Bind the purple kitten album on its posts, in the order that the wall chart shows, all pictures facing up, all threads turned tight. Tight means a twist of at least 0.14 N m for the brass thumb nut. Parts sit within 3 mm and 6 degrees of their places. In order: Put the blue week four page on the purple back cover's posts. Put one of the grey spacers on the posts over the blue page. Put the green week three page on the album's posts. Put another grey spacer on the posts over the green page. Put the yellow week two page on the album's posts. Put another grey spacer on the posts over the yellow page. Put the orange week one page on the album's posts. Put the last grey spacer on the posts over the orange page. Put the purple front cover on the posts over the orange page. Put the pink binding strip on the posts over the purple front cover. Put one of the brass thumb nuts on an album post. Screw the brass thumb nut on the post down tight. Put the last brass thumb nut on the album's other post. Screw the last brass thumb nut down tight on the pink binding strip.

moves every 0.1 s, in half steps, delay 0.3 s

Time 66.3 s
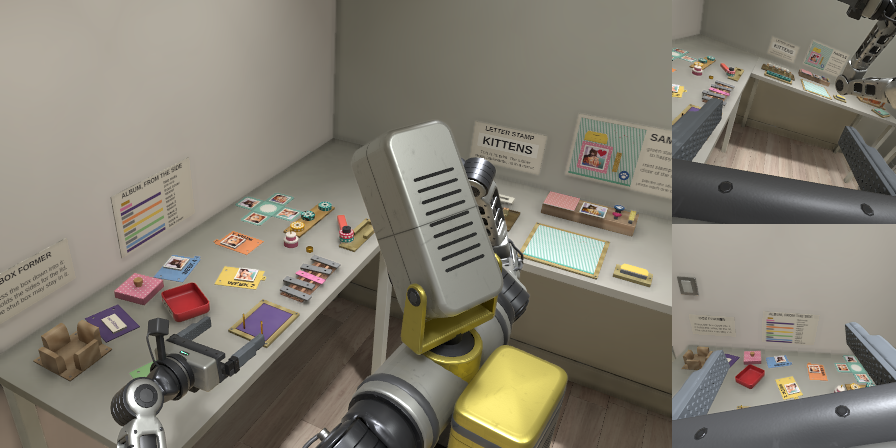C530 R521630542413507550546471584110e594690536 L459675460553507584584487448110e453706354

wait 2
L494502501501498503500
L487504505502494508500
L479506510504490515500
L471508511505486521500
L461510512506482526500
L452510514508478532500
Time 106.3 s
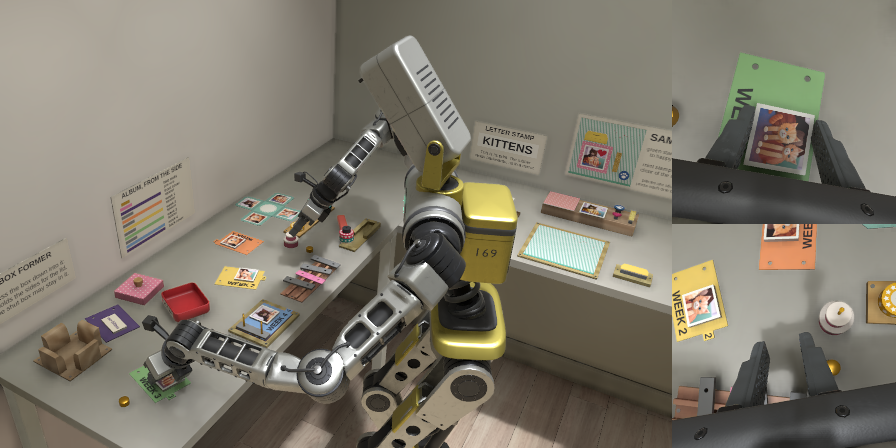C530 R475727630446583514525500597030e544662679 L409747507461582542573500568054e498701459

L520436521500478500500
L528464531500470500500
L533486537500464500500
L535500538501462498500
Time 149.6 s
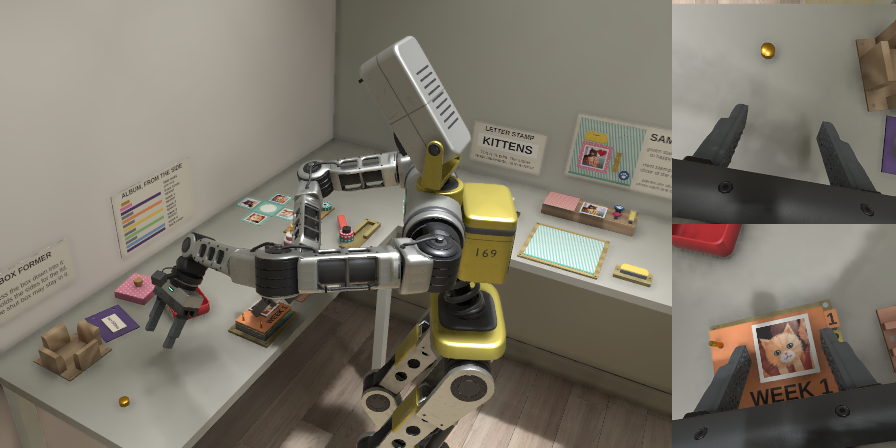C530 R460740559451582529550499586066e490678614 L407727512459583461432500573066e477661483

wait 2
R500488500
R500472500
R501452506500496500500
R505440511500490500500
R511454519500480500500
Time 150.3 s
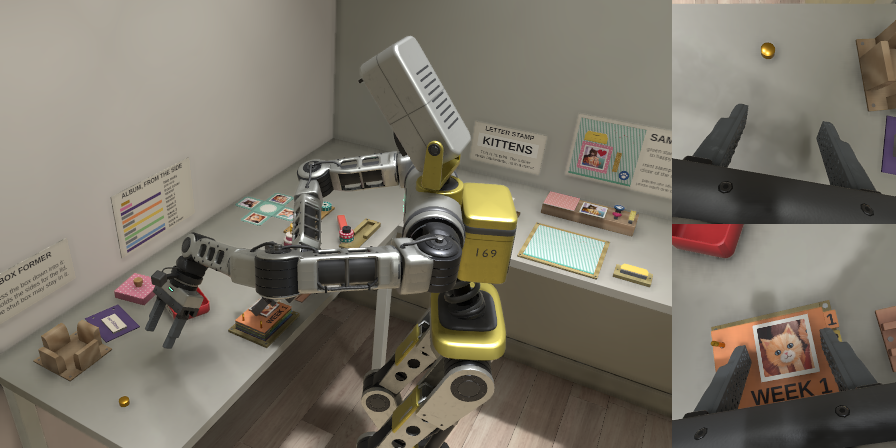C530 R460738559451582529550499586066e490678614 L407727512459583461432500573066e477661483

R514478529498470499540
R518494534499466497540
R520498535499464497538
R520500535500462500500
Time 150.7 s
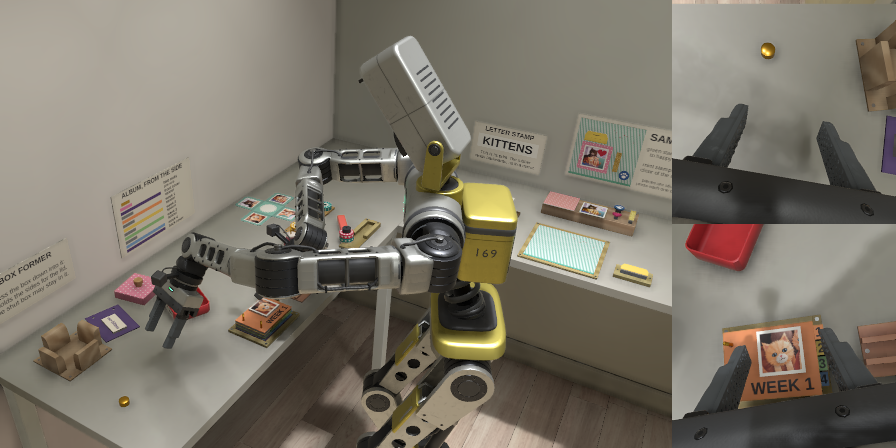C530 R462728562448583523540500592066e490671619 L407727512459583461432500573066e477661483

R520500535500464500500e528482570
R521502536499464497500e534482571
R521502536499464497500e539486570
R520500535501464498500e544488571
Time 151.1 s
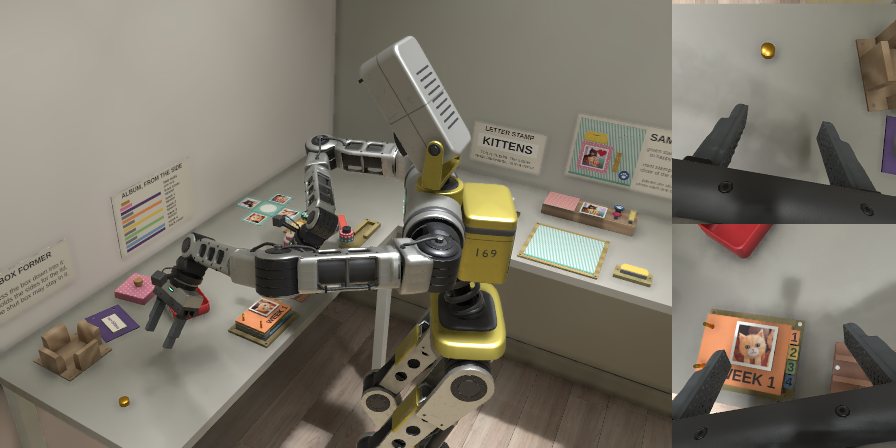C530 R466727570445583508513500599107e494668635 L407727512459583461432500573066e477661483

R523500535501462498500e549484567
R523502535499462497500
R521500536499464497500
R521498536501464498500
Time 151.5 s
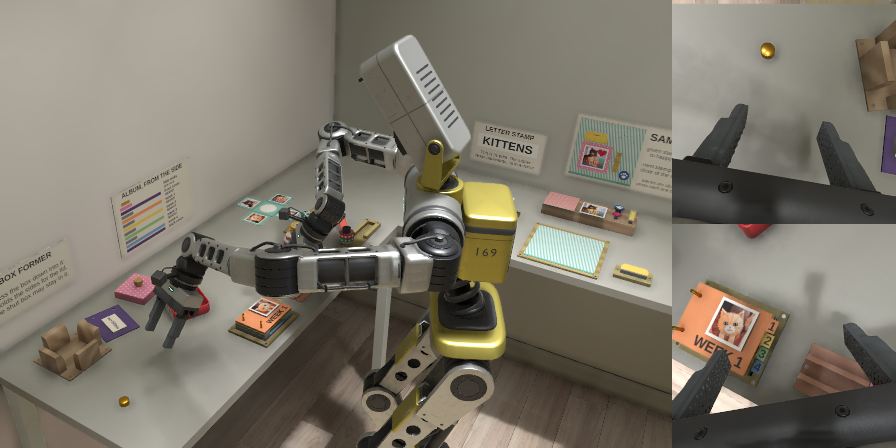C530 R471727578446584492485500599107e503665650 L407726512459583461432500573066e477661483

R524500536501464498500
R524502536501462498500
R523500537501462498500
R524500536501462498500e566484535
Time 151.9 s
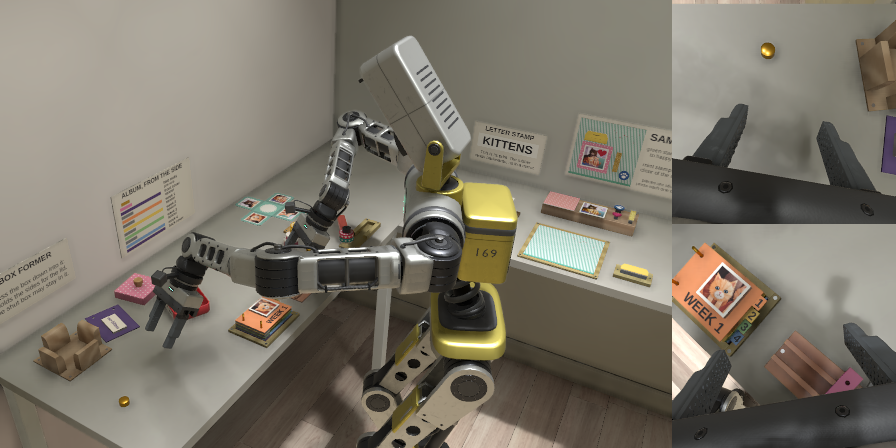C530 R476727586452585478458500591107e516662664 L407727512459583461432500573066e477661483

R524502536501462498500e564484531
R523502537503464499500
R525500538503464499500
R525500538501462498500
